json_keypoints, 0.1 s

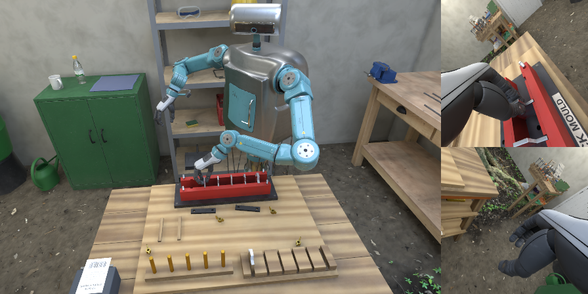R 403 -257 1025, 0 1 -100, 100 0 0, 40, tips 15 19 124, 21 74 126, 4 74 125. L 443 163 947, 4 -1 -100, -94 34 -4, 1, tips 14 -37 125, 21 -52 126, 4 -56 126. Base. Camera 879 953 1716, -46 -69 -56, -82 57 -3
{"right": {"points": [402.7, -258.1, 1145.1, 372.8, -257.5, 1025.1, 432.7, -257.3, 1025.1], "thumb": [15.2, 19.2, 124.4], "index": [20.6, 74.3, 125.5], "middle": [3.6, 74.0, 125.1]}, "left": {"points": [437.7, 164.3, 1067.0, 432.7, 166.5, 946.7, 452.8, 159.3, 947.6], "thumb": [14.5, -37.4, 124.7], "index": [20.5, -51.9, 126.1], "middle": [4.5, -55.8, 125.6]}, "base": [0.0, 0.0, 0.000]}

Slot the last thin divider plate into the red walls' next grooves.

{"right": {"points": [403.0, -258.0, 1145.0, 373.0, -257.5, 1025.0, 433.2, -257.3, 1025.1], "thumb": [15.4, 19.0, 124.4], "index": [20.5, 73.5, 125.5], "middle": [3.6, 73.5, 125.0]}, "left": {"points": [438.0, 164.3, 1066.5, 433.1, 166.3, 946.2, 452.5, 159.5, 947.1], "thumb": [14.4, -36.4, 124.7], "index": [20.2, -52.4, 125.6], "middle": [4.5, -57.3, 125.6]}}
